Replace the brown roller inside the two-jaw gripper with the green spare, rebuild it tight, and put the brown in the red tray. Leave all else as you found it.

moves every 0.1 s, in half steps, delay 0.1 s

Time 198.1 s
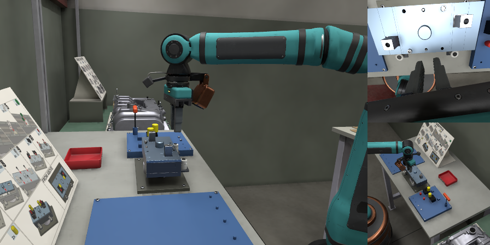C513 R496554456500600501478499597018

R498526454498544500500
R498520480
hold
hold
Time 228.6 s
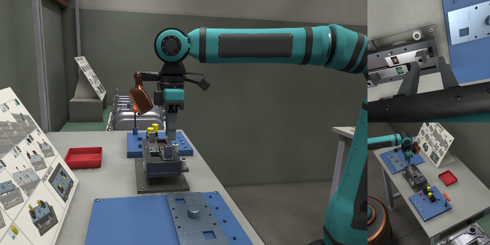C513 R492552440500600499519499402034

hold
hold
hold
hold
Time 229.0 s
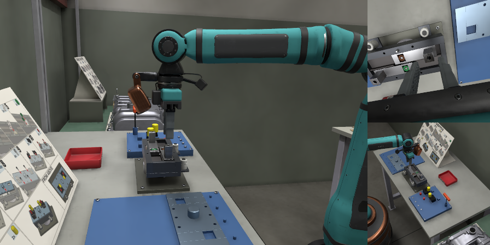C513 R492553441500600500519500402034

hold
R502514500500498500500
R502532500
R502552500
R502556500
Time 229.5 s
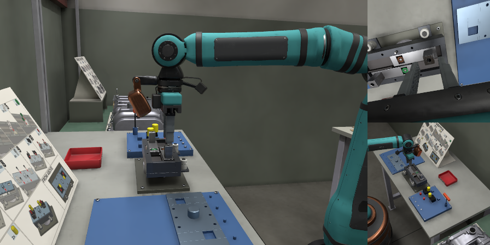C513 R492559441500600500520500402034

R502550500
R502534500
R502516500
hold
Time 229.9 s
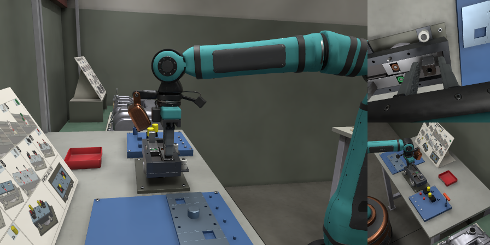C513 R492565441500600500520500402034

hold
R502498500500500500466
hold
hold
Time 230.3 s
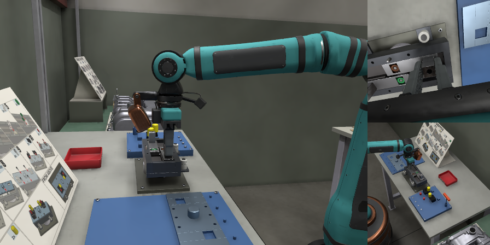C513 R492565441500600500520500402019

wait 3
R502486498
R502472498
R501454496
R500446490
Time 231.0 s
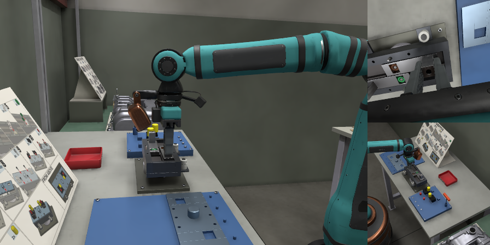C513 R492561441500600500520500402019

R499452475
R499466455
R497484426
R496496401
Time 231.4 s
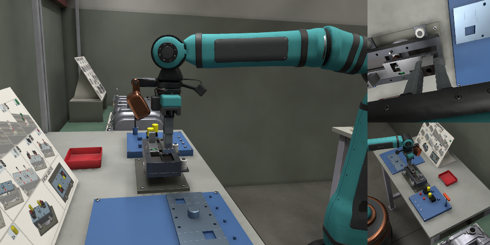C513 R492555436500600500520500402022

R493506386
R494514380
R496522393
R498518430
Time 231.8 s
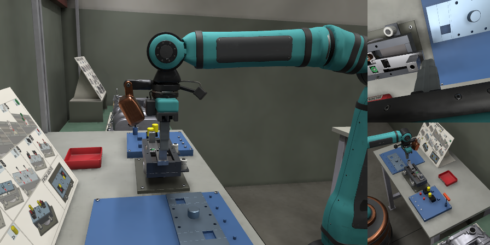C513 R490557414500600500520500402000

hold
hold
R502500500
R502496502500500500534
